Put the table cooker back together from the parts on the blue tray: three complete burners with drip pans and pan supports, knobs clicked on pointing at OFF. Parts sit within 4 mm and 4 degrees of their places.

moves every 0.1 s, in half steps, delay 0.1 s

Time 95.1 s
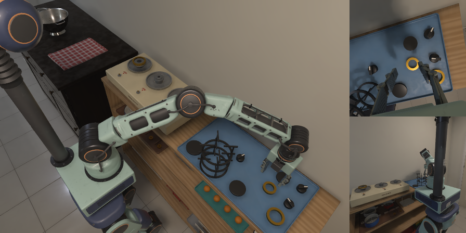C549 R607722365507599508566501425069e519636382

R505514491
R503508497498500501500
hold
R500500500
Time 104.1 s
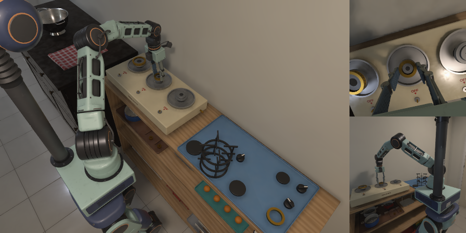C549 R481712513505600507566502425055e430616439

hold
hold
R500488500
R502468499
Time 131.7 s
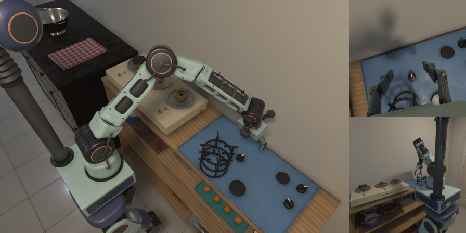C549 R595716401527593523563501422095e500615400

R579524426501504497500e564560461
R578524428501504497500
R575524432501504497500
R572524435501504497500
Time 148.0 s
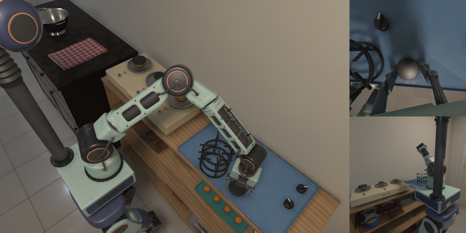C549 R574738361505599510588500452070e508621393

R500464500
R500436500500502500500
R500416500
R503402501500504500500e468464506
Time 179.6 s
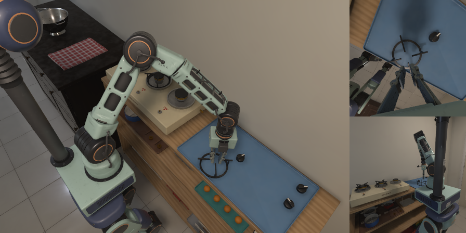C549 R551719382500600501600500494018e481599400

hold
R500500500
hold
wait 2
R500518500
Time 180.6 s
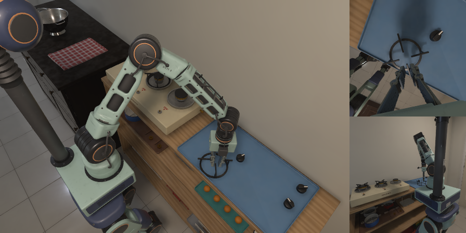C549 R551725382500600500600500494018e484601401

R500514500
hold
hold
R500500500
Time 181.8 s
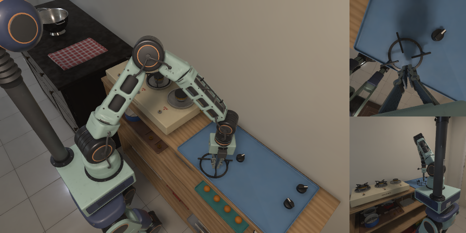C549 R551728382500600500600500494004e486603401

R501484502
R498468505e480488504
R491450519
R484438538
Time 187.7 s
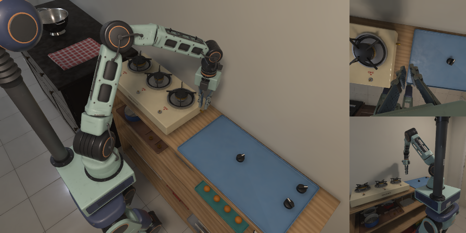C549 R542700439499600502588502453015e463600418

R568536431497532499500
R567540433499530498500
R569542432499532498500e559538505
R565542434499532498511e561542504
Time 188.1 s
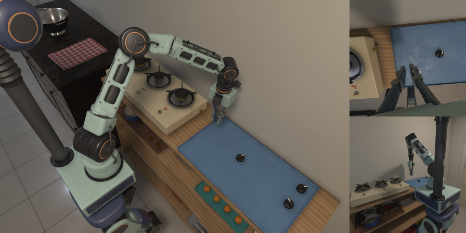C549 R555707426499600501577501436015e472605419

R565544434499530498500e563542498
R565544434499528498500e564544491
R567548433500528500500e568548485
R563546439502526499500e563548483
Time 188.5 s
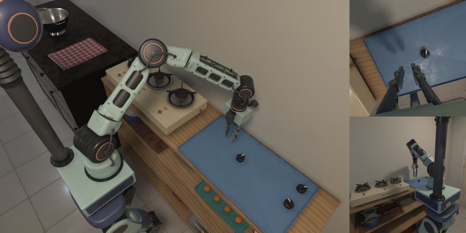C549 R572718410498600501558501418026e491618417

R555542447501522497500
R544534456499518498500
R531524471499512498500
R519516483499508498500
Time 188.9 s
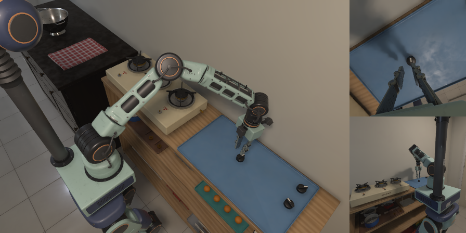C549 R582726400499600501546502411026e501627413

R509510491
R505504496
R502502499
hold
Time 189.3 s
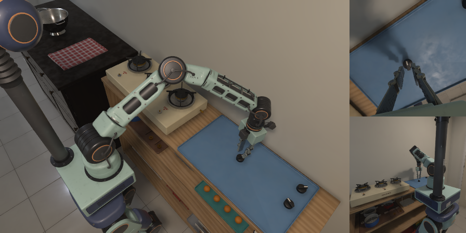C549 R583727399499600501544501410026e502628413

hold
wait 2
R499518498
R497536499
R500538500
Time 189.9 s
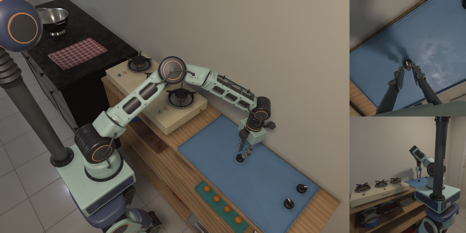C549 R583729399499600501544501410026e503628413

R501528502
R500520500
R500514500
R500508500
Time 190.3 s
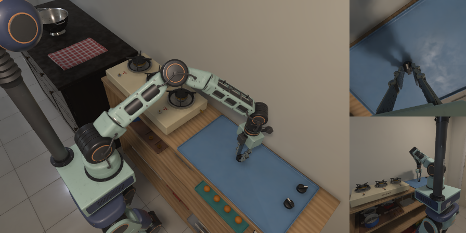C549 R583735399499600501544501410026e504631413

hold
hold
R500506500500500500490
R500506500500500500490
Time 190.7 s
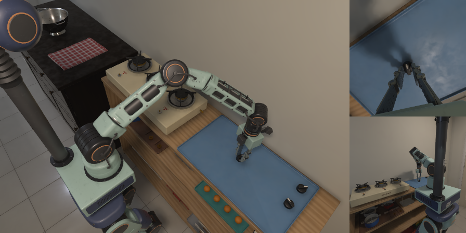C549 R583736399500600501544501410025e504631413

R500506500500500500490
R500504500500500500483
hold
hold
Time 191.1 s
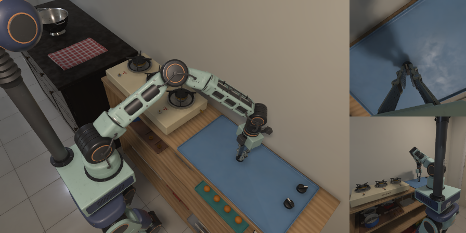C549 R583736399500600501544501410011e504631413

hold
hold
hold
hold
R500490500
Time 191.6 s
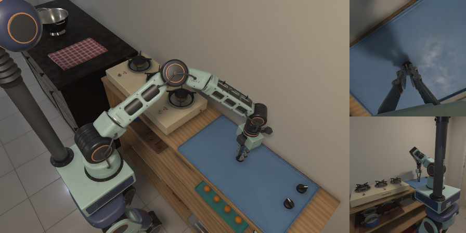C549 R583736399500600501544501410011e504631413

R498474501
R490454507
R477444517e469468514
R455440533501498502500
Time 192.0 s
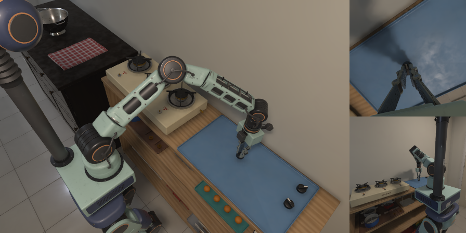C549 R582729400500600501544501410011e502628413

R439442545499496503500
R429446551498496501500
R424454556
R422460556501496502500e424456521
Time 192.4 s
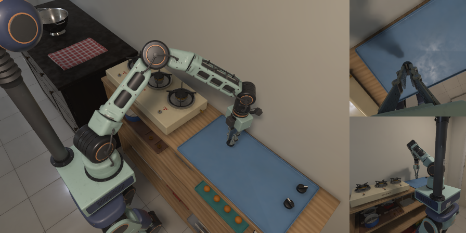C549 R566716412500600501546501411011e484613419

R420464557
R417468561499496503500
R419470558
R419470558501496502500
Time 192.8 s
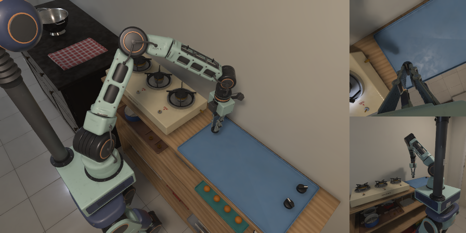C549 R548709424500600501549501413011e467604421

R417472561501496502500
R417474561500496500500e428474495
R417474561500496500500e430478494
R417474561499496503500
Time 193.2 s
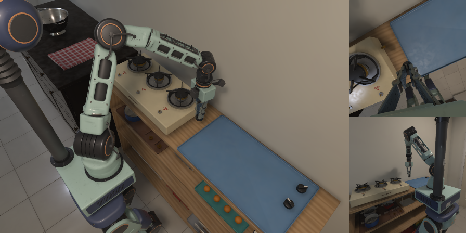C549 R531703435500600501551501414011e454599419

R419474558499496503500
R417476559501496502500
R415478560501496502500e445486480
R417482561500496500500e449492488
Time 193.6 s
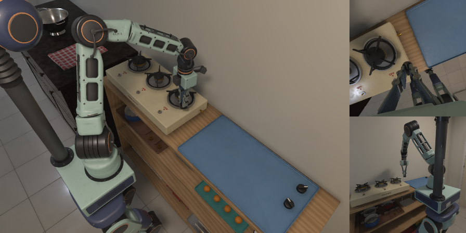C549 R513698448499600501554501416011e441594415

R419490564500496500500e455496492
R419500564501496502500e460502498
R420506566501496502500e463506505
R421510568501496502500e464510512
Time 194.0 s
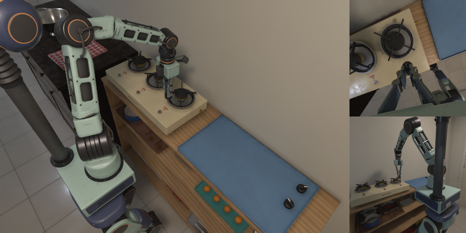C549 R495696462499600501556501417011e430593413

R421514568500496500500
R421516568500494500500
R422512570
R423512569503496501500
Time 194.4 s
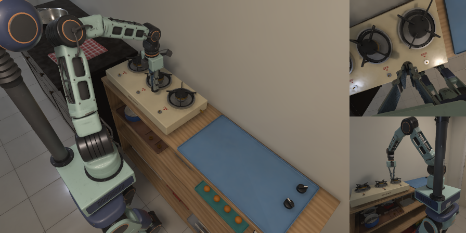C549 R475699479499600500559500420011e421598418

R422514570503496501500e467526524
R423514567503496501500e464530527
R421514568
R422514570500496500500
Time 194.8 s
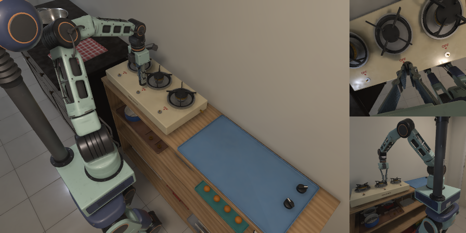C549 R457702494499600501562501421011e413604423

R423516569500496500500
R423516569503496501500
R421514568503496501500e476542530
R427514563e478544529
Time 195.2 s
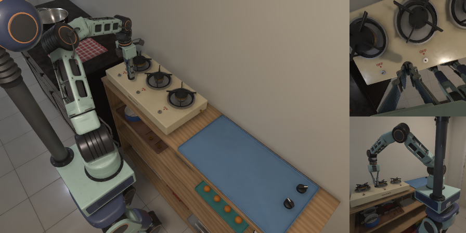C549 R440705509499600500564501423011e408613430

R436516557501498502500e484542529
R455512542501498502500
R470508526503498501500
R480504515
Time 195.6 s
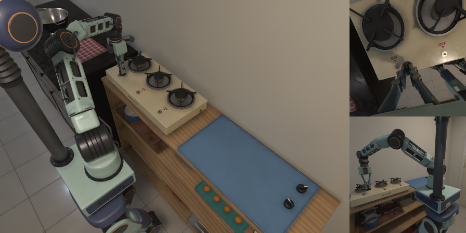C549 R429708518499600500565501424011e405620435

R491502509
R498502505
hold
hold
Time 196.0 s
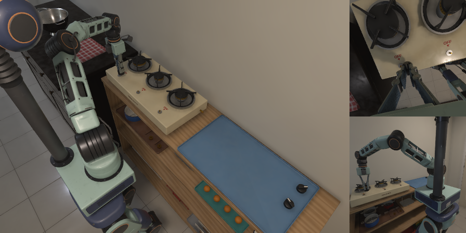C549 R427708519499600501565502424011e405621436

hold
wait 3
R486504513
R475508527498498501500
R476512526
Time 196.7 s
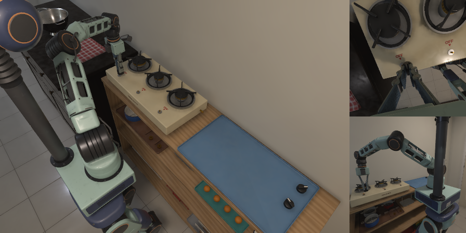C549 R425709522499600500566501424011e405624438

R484510518
R491508509
R499508503
R502510499
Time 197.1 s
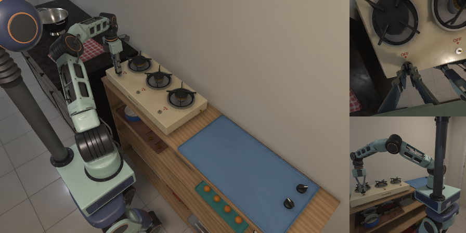C549 R422711525498600500566501425011e406626440

R500510500
R500512500
R500514500
R500516500
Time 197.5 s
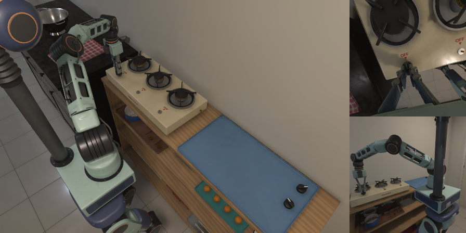C549 R423714524498600500566501425011e405627440

R500518500
R500512500
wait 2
R500514500
R500520500
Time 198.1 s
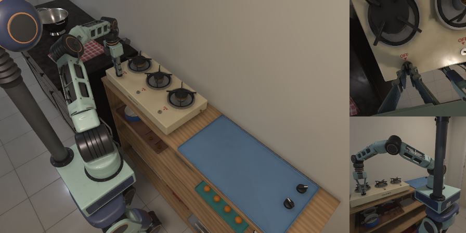C549 R423716525498600501566502425011e405628440

R500528500
R500534500
R499536498
R499538498
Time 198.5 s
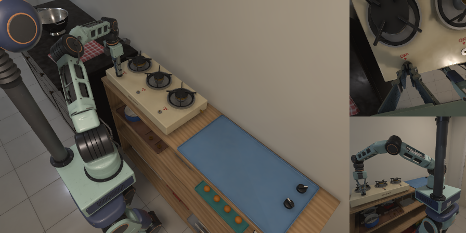C549 R423716525498600501566502425011e406628441

hold
hold
R499522498
R499508498e492506501
R499502498
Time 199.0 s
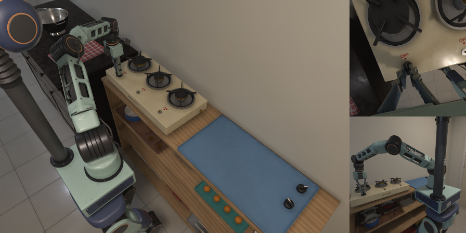C549 R423716525498600501566502425011e406628440

R499498498
hold
hold
R499498498498500501513
hold
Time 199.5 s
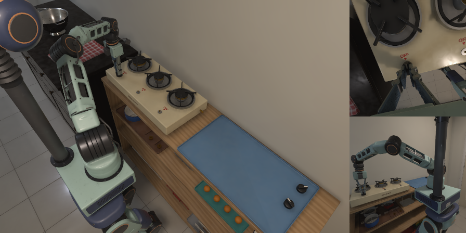C549 R423716525498600501566502425011e405628440

hold
hold
R501500502
hold
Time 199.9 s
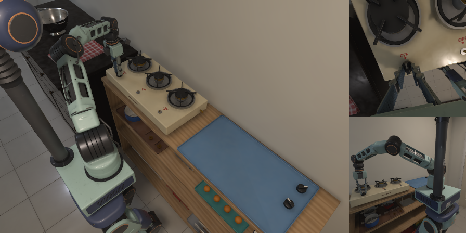C549 R422716524498600500566502425024e405628440

R500488500
R500468500
R500454500
R500456500
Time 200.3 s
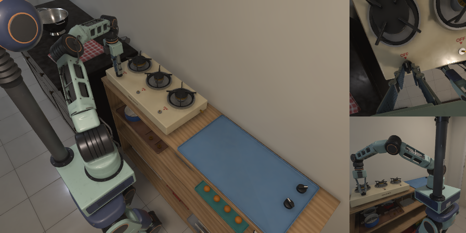C549 R422713524498600500566501425024e405627440

R500470500
R500486500
hold
hold
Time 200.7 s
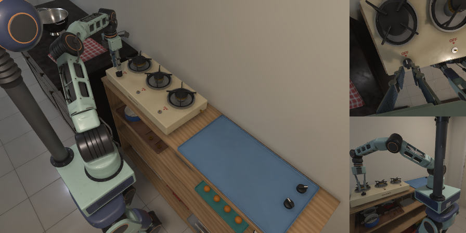C549 R422706524498600500566501425024e407625439

hold
B500499500
B500495500
B500490500
R502500499 B500484500
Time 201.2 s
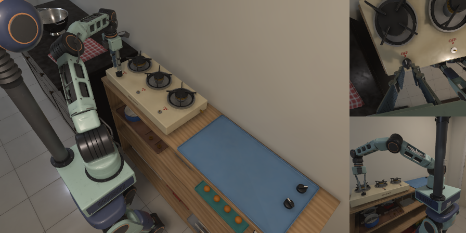C549 R424706523498600500566501425024e408625437

B500479500
B500475500
B499472499
B499469499
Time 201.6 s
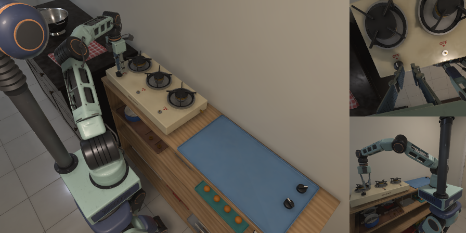C549 R431706515498600500566501425024e415625430

B500467500
B500465500
B500464500
B500464500
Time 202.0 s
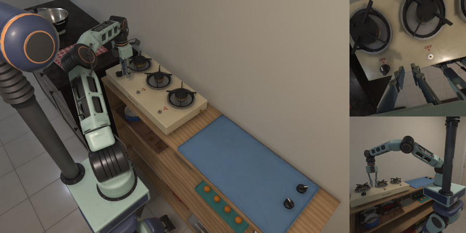C549 R441706503498600500566501425024e425625418

B499465500
B499467499
B500469499
B500472500
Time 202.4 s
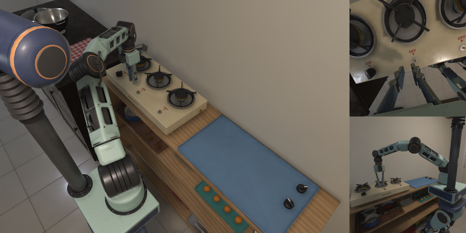C549 R451706492498600500566502425024e435625407

B500476500
B500480500
B500485500
B500490500
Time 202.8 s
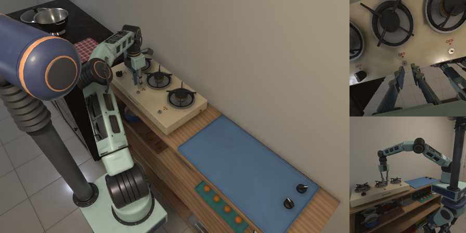C549 R457706486498600500566502425024e440625401

hold
hold
hold
hold
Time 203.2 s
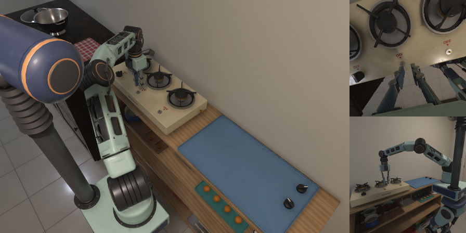C549 R458706485498600500566501425024e442625399

hold
R521498484
R545494467500502500500
R566490451502506499500
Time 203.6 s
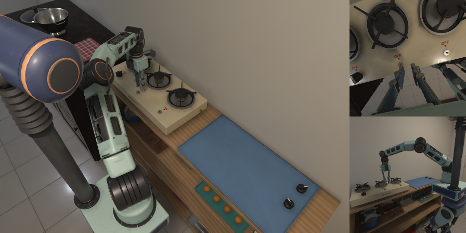C549 R462705481498600500565501424024e442622397

R580490443502508499500
R585490436499508498500e514458472
R589490434499508498500e516462473
R585490436499508498500e522464475
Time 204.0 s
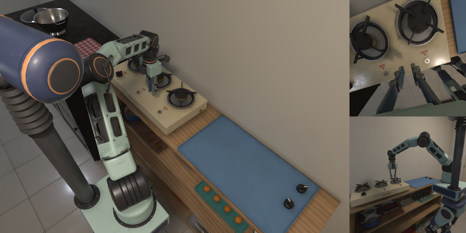C549 R479704470498600501561502421024e445614392

R588488437499508498500e525468478
R588490437499508498500e526472480
R588490437499510498500e527474482
R588490437499510498500e529476483
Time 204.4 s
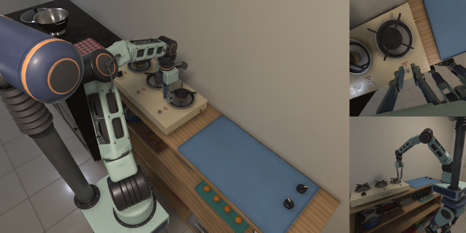C549 R501701454499600502555502416024e452604385

R587492435499510498500e530480484
R589494434499510498500e531482486
R588492437501510497500e535484489
R588494437501510497500e535488491
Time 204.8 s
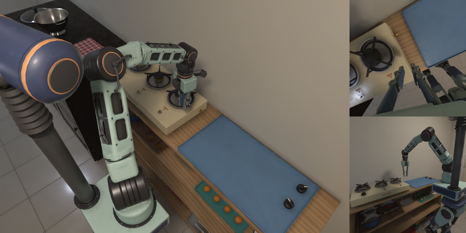C549 R520699440500600503548502412024e459600382

R588496437499510498500e535492495
R588496437499510498500
R588496437499510498500
R588498437498510496500
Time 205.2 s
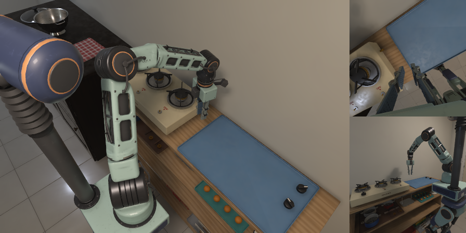C549 R540699426501600503541502409024e469598381

R589502439498510496500e543506507
R591504438501510497500e546510510
R589504439501510497500
R589506439501510497500
